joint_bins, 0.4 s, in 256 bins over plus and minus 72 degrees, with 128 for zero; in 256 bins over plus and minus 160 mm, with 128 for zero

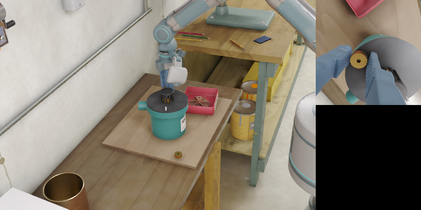R joints -9 42 87 0 51 -43, 639 100 171, -1 0 -100, -80 60 0, 30. Torso joints 204. Base. Camera -58 1294 1017, 45 -70 -55, -86 -50 -6

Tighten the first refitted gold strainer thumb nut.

130 127 130 128 127 43 86 128 128 128 128
